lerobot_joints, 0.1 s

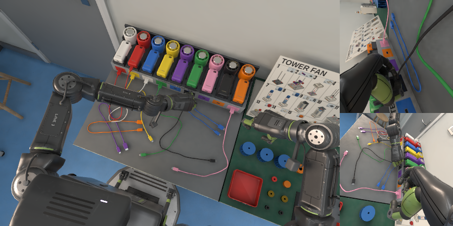R joints 85 72 -60 91 119 -92 -48, 429 -348 221, 0 0 -100, 29 96 1, 26, tips 16 18 106, 16 75 108, 6 43 74, -9 40 66, -22 39 59. L joints 85 18 -105 97 26 -35 9, 551 -82 36, 76 -1 -65, 2 100 0, 5, tips 19 -32 107, 18 -60 109, 7 -45 62, -10 -43 56, -22 -42 51. Torso joints 331. Base. Camera 167 -133 951, 30 10 -95, 35 -94 1
{"right_j1.pos": 85.4, "right_j2.pos": 72.2, "right_j3.pos": -59.8, "right_j4.pos": 91.3, "right_j5.pos": 118.6, "right_j6.pos": -91.7, "right_j7.pos": -47.6, "right_grip.pos": 27, "right_thumb_x.pos": 16.0, "right_thumb_y.pos": 18.4, "right_thumb_z.pos": 106.4, "right_index_x.pos": 16.2, "right_index_y.pos": 75.2, "right_index_z.pos": 107.9, "right_middle_x.pos": 5.7, "right_middle_y.pos": 43.2, "right_middle_z.pos": 74.2, "right_ring_x.pos": -9.5, "right_ring_y.pos": 40.4, "right_ring_z.pos": 66.3, "right_little_x.pos": -21.6, "right_little_y.pos": 38.6, "right_little_z.pos": 59.3, "left_j1.pos": 85.4, "left_j2.pos": 18.1, "left_j3.pos": -105.4, "left_j4.pos": 96.7, "left_j5.pos": 25.6, "left_j6.pos": -34.6, "left_j7.pos": 9.3, "left_grip.pos": 5, "left_thumb_x.pos": 18.7, "left_thumb_y.pos": -32.1, "left_thumb_z.pos": 106.7, "left_index_x.pos": 18.1, "left_index_y.pos": -59.6, "left_index_z.pos": 108.6, "left_middle_x.pos": 6.5, "left_middle_y.pos": -44.9, "left_middle_z.pos": 62.3, "left_ring_x.pos": -10.4, "left_ring_y.pos": -43.0, "left_ring_z.pos": 55.6, "left_little_x.pos": -22.2, "left_little_y.pos": -41.5, "left_little_z.pos": 50.5, "t1.pos": 331.1, "forward.pos": 0.0, "left.pos": 0.0, "turn_left.pos": 0.0}

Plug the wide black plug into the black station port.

{"right_j1.pos": 85.4, "right_j2.pos": 72.1, "right_j3.pos": -59.8, "right_j4.pos": 91.3, "right_j5.pos": 118.5, "right_j6.pos": -91.7, "right_j7.pos": -47.6, "right_grip.pos": 27, "right_thumb_x.pos": 16.0, "right_thumb_y.pos": 18.4, "right_thumb_z.pos": 106.3, "right_index_x.pos": 15.8, "right_index_y.pos": 75.6, "right_index_z.pos": 107.9, "right_middle_x.pos": 5.6, "right_middle_y.pos": 43.2, "right_middle_z.pos": 74.3, "right_ring_x.pos": -9.5, "right_ring_y.pos": 40.4, "right_ring_z.pos": 66.4, "right_little_x.pos": -21.5, "right_little_y.pos": 38.5, "right_little_z.pos": 59.3, "left_j1.pos": 85.3, "left_j2.pos": 18.1, "left_j3.pos": -105.4, "left_j4.pos": 96.6, "left_j5.pos": 25.4, "left_j6.pos": -34.5, "left_j7.pos": 9.3, "left_grip.pos": 0, "left_thumb_x.pos": 17.8, "left_thumb_y.pos": -38.1, "left_thumb_z.pos": 102.7, "left_index_x.pos": 19.9, "left_index_y.pos": -51.3, "left_index_z.pos": 103.9, "left_middle_x.pos": 6.5, "left_middle_y.pos": -44.9, "left_middle_z.pos": 62.7, "left_ring_x.pos": -10.5, "left_ring_y.pos": -43.1, "left_ring_z.pos": 55.2, "left_little_x.pos": -21.8, "left_little_y.pos": -41.5, "left_little_z.pos": 50.6, "t1.pos": 331.1, "forward.pos": 0.0, "left.pos": 0.0, "turn_left.pos": 0.0}
